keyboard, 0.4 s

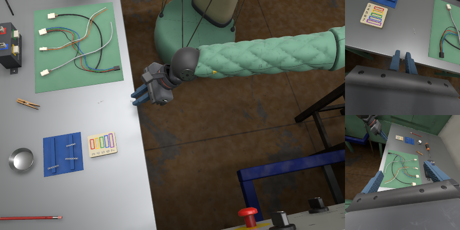R -269 539 735, 9 46 -88, -86 -41 -30, 110. L -73 741 329, -68 71 -17, -24 0 97, 15. Camera 779, 5 94 35, 100 -5 0

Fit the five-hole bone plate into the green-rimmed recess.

L> d5 f13 w5 k1 e2
